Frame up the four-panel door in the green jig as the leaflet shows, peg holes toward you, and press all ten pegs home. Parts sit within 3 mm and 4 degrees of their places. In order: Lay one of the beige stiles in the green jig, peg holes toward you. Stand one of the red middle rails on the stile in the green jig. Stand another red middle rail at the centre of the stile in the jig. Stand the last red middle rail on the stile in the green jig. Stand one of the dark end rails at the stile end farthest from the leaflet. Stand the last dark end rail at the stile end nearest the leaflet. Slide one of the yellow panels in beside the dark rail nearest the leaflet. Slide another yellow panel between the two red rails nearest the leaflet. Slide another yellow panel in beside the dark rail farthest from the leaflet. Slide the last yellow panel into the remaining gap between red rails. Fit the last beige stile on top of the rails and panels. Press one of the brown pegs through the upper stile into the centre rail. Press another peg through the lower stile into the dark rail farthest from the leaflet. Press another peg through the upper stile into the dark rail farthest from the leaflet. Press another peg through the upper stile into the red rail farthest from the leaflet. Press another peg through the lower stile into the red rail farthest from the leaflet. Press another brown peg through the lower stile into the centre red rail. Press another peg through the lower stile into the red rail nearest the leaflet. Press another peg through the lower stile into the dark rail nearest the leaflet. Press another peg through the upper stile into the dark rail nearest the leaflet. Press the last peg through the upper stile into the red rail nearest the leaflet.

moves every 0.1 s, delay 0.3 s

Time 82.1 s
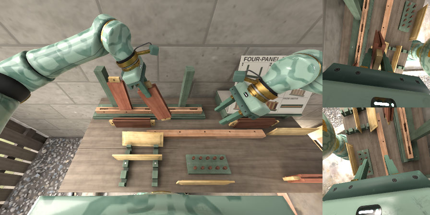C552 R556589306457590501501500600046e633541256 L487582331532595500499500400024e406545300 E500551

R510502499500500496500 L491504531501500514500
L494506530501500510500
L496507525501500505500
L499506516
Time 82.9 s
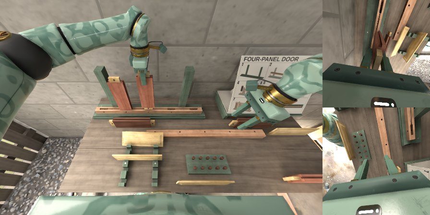C552 R571593304472596500500500600046e636541249 L480585354499600501499501400024e426532306 E500551

hold
hold
L500498499
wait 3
L499500499
L499502499
L499504500
L500505500
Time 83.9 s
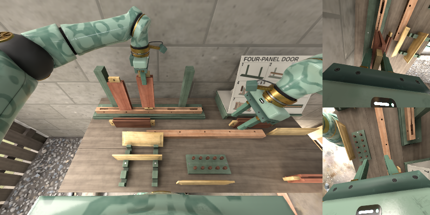C552 R571593304472596500500500600046e636541249 L480586354499600501499501400024e426533306 E500551

L500505500
L500504500
L500506499
L500507499
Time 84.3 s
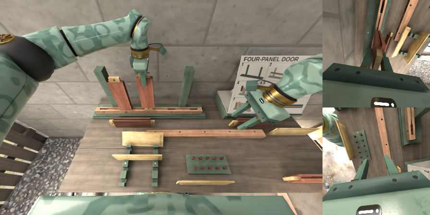C552 R571593304472596500500500600046e636541249 L480588354499600501499501400024e426534306 E500551

L500504499
L499504499
L500504499
L500505499
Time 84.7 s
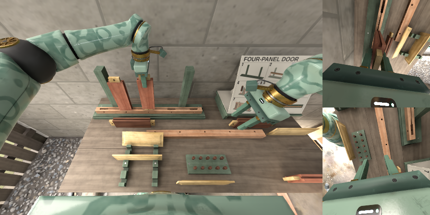C552 R571593304472596500500500600046e636541249 L480590354499600501499501400024e426535306 E500551

L500504499
L500504499
L500504499
hold
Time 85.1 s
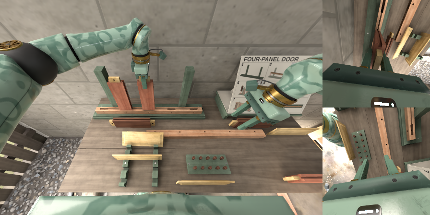C552 R571593304472596500500500600046e636541249 L480593354499600501499501400024e426537306 E500551

hold
L500503500
hold
L500500500
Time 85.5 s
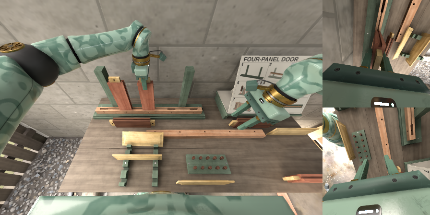C551 R571593304472596500500500600046e636541249 L480594355499600502499502400024e426537307 E500551

hold
hold
L500500499
L500500499500500500513
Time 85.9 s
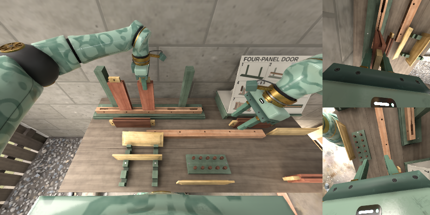C552 R571593304472596500500500600046e636541249 L480594355499600501499501400024e426537306 E500551

R507501496500500499500
R517504491500500498500 L500499499
R529508484500500497500 L500492499
R539510479500500496497 L500484499
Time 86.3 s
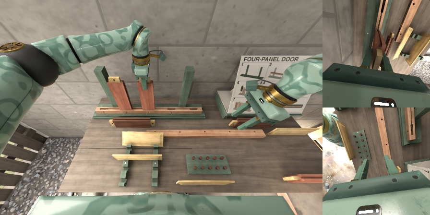C552 R571593304472596500500500600046e636541249 L480594355499600501499501400026e426537306 E500551

R545512476500500495500 L500473499
R546512476500500495500 L500464499
R546512476500500495500 L500463493500500497500
R546512476499500494500 L500470484500500492503
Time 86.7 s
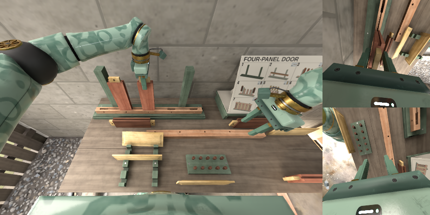C552 R585597297476597501500500600043e638540233 L480589354499600501499501400037e426533306 E500551

R546512476499500494500e496497465 L500479476500500487500
R546512476500500494500e494498468 L500487470500500484500
R546512477500500495500e494496469 L501492467499500483500
R547512476500500495500e493494474 L501493466499500482503
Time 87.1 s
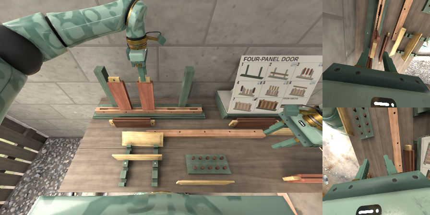C552 R602602288482598500500500600043e638539220 L480577351504600501499501400040e422528305 E500551

R547512476500500494500e493493477 L501492466499500482500
R547512476500500494500e493495481 L501493466499500482500
R545511477500500494500e493496483 L501491467500500482500
R544511477500500495500e494498486 L501492467500500482500
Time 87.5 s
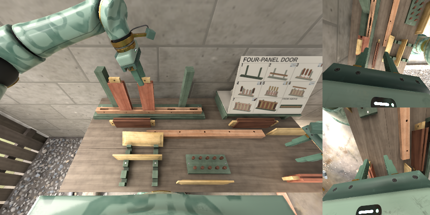C551 R622607278489599501500499600043e635538207 L481573339528596502499502400043e406535300 E500551

R538509481499500496500e496499490 L501491467499500482500
R528506486500500496500 L501490468499500482500
R515504492 L500493473499500485500
R505501497 L500495480499501489500
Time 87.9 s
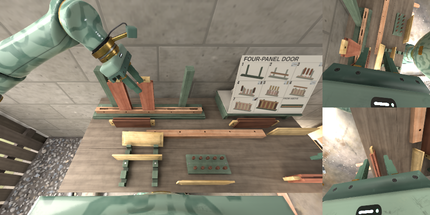C552 R642612268497600500500500600043e632535199 L481568324552585502500502400043e392545292 E500551

R501500500 L501497488499501494500
hold
L500500499500500499500
L500500500
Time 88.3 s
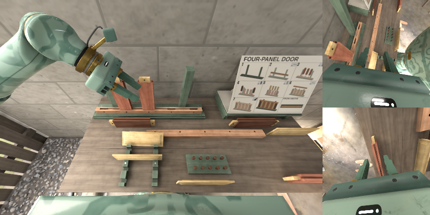C551 R650614264500600500500500600043e631535197 L482565313569572501500502400043e384553283 E500551

hold
hold
hold
hold
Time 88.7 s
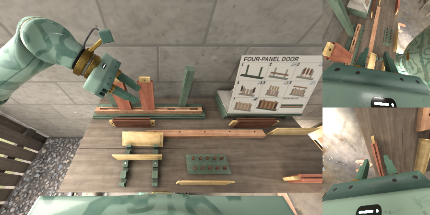C552 R650614264500600500500500600043e631535197 L482565312571571501500502400043e383554282 E500551

L500500500
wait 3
B500495500
B499485500
B498474500
B498466500
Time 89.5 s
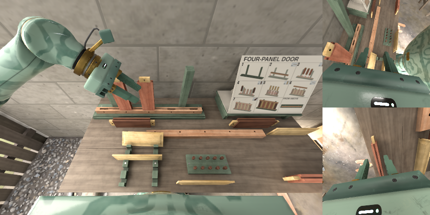C552 R650614264500600500500500600043e632535197 L482565312571571501500501400043e384554282 E500551

B498463499
B498467499
B499476500
B500488500
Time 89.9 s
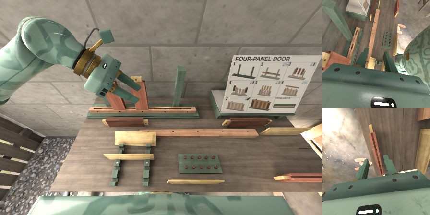C551 R650614264500600500500500600043e629535197 L482565312571571501500501400043e381554282 E500551

hold
hold
hold
hold
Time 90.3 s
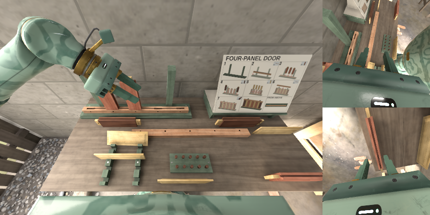C552 R649614264500600500500500600043e631535197 L482565312570571501500501400043e382554282 E500551

hold
hold
R499507500
R499516500
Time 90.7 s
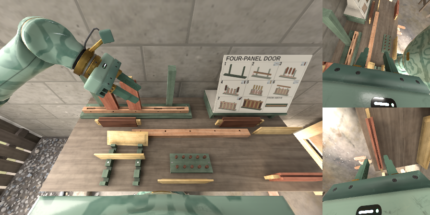C552 R650614264500600500500500600043e631535197 L482565312571571501500501400043e383554282 E500551

R499524500
R498528500
R498525499
R499520500
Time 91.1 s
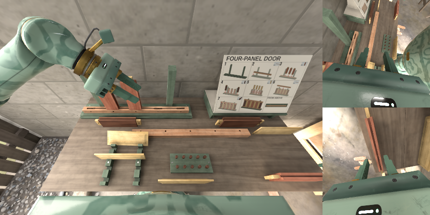C552 R649619264500600500500500600043e632536198 L482565312571571501500501400043e383554282 E500551

R500510500e501506502
R500503500
hold
hold
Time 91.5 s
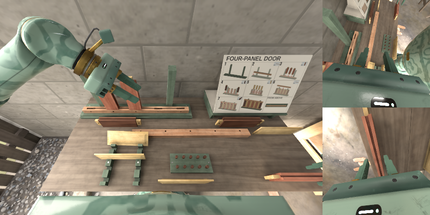C552 R649629264500600500500500600043e634538202 L482565312571571501500501400043e383554282 E500551

R500507499
R500515499
R500520500
R501521500
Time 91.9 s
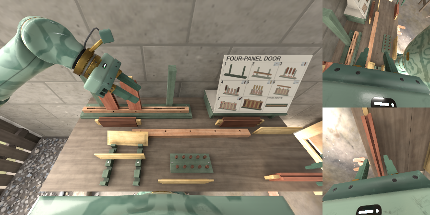C552 R649629264500600500500500600043e634539202 L482565312571571501500501400043e383554282 E500551

R500519500
R500516499
R500509499
R500503500
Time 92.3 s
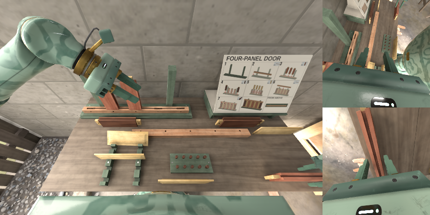C552 R649638264500600500500500600043e635540205 L482565312571571501500501400043e383554282 E500551

hold
R500499500500500500460
R500499500500500500460
R500500499499500500476
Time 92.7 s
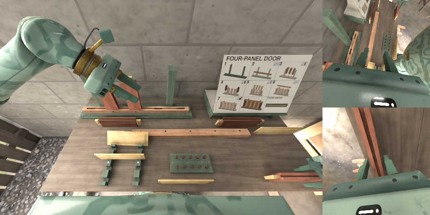C552 R649641264500600500500500600043e636541208 L482565312571571501500501400043e383554282 E500551

hold
hold
hold
hold
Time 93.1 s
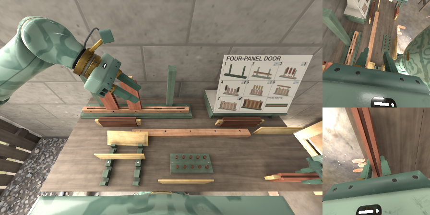C552 R649641264500600500500500600024e636541208 L482565312571571501500501400043e383554282 E500551

R500488499
R500475499e496496486
R499460500e494493481
R495452502e493490480
R480457507500500503500e495491487
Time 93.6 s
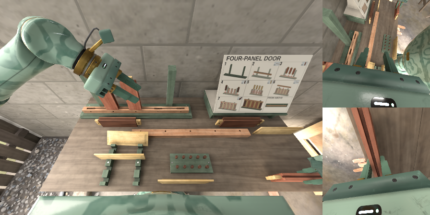C552 R649638264500600499500501600024e635541207 L482565312571571501500501400043e383554282 E500551

R464467513500500506500e498495495
R453478516500500508500e501499503
R448484518500500509500e504501510
R446488518500500509500e505504513
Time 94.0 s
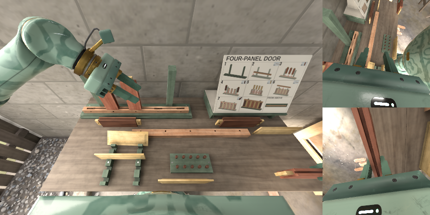C551 R644621266498600500500500600024e633537200 L482565312571571501500501400043e383554282 E500551

R446489518500500509500e505506516
R445488519500500509500e506507519
R446487519500500509500e506508523
R446487518500500510500
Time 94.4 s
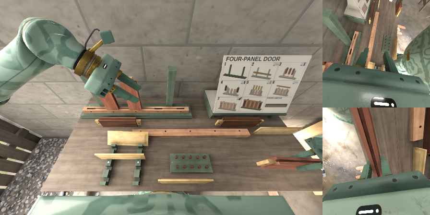C551 R619613274484599500500500600024e634538205 L482565312571571501500501400043e383554282 E500551

R445488517501499510500
R445487519501500509500
R446487519500500509500
R446487518500500510500
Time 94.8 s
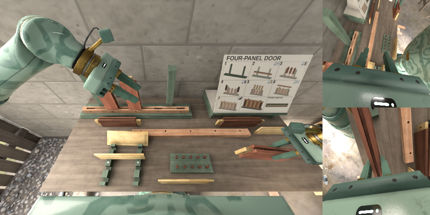C551 R599609281473596499500501600024e636540212 L482564312571571501500501400043e383554282 E500551

R445487518500500510500
R446487518501500509500
R446486518501500509500
R446486518500500510500e492497546
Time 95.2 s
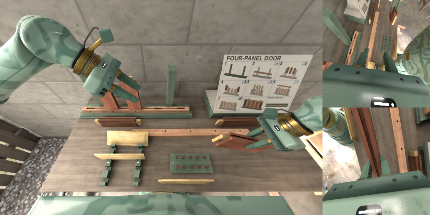C552 R576604288461592499500501600024e638541227 L482564312571571501500501400043e383554282 E500551

R445487518500500510500
R446487518501500509500
R447487517501500509500
R446486518500500510500
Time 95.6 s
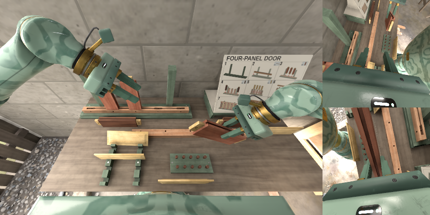C552 R553599296450587499500501600024e636542247 L482565312571571501500502400043e383554282 E500551

R446486518500500510500
R447486518500500509500
R449486517501500509500e471502537
R457489514501500508500
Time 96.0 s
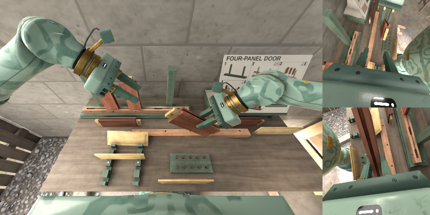C552 R531594304439580499499501600024e629542267 L482565312571571501500501400043e383554282 E500551

R469492510501501506500
R484494506
R495497502500500502500
hold
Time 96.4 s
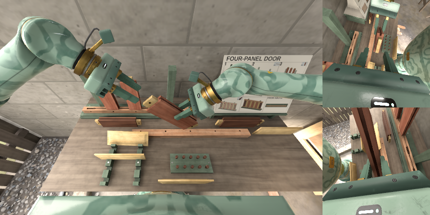C552 R511590310431573499499500600024e618544282 L482565312571571501500501400043e383554282 E500551

hold
L507507500
L515515501499500500500
L521520501
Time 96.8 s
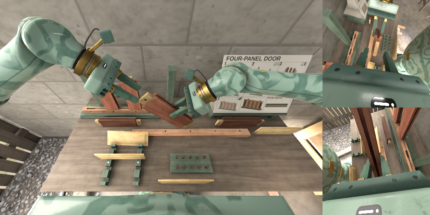C552 R509589311430571499499500600024e615545284 L482565312571571501500501400043e383554282 E500551

L523522500500499499500
L521521499
L518517499
L510509499
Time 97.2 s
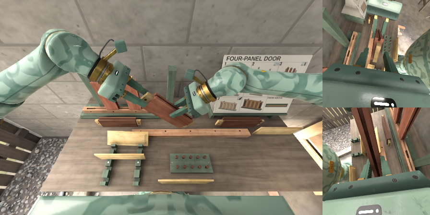C552 R509589311430571499499500600024e615545284 L488572312571571500500500400043e386557285 E500551

L504503499
hold
L499499500500500500460
L499499500500500500460
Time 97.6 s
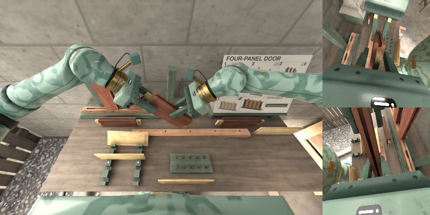C552 R509589311429571499499500600024e615545284 L495578312571570501501501400043e391561287 E500551

L500499499500500500460
hold
hold
hold
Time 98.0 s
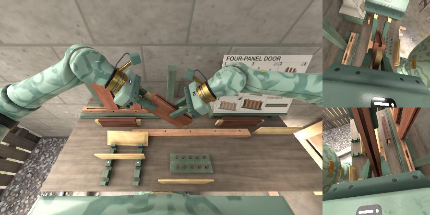C552 R509589312429571499499500600024e615545284 L495578312571570501501500400024e391561287 E500551

R500500499500500500522
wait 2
L500499500
R503496500
R510489500
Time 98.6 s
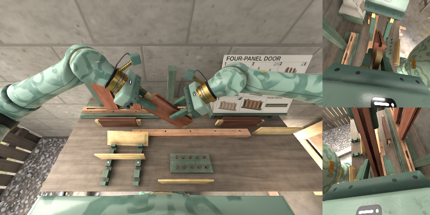C552 R509589311429571499499500600046e615545284 L495578312571571501501500400024e391561287 E500551

R521483499500500499500 L500499502500500501500
R532480498500500497500 L500500507500500505500
R542486496500500494500 L501501514500500509500
R548498494500500490500 L502502520501500512500
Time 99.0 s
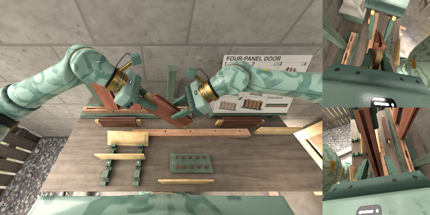C552 R511587311429571499499500600046e617544283 L495578312571571501501500400024e392561287 E500551

R551508493500500487500 L501503524501500515500
R552513492500500485500 L500503526500500516500
R552514491499500485500 L500503527500500516500
R552514492499500485500 L500502527501500516500
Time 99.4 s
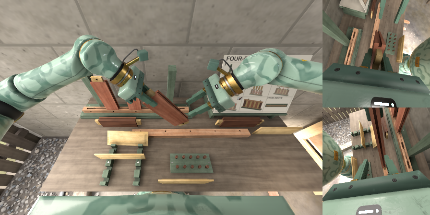C552 R527582310436576500500500600046e625540272 L495579318561579500500500400024e396556293 E500551

R551513492499500485500e511495476 L500502526501499516500
R551513492500500485500e510496475 L500502526501499517500
R544511493500499487500 L500501526501500517500
R535509494499499489500 L500500526501500517500
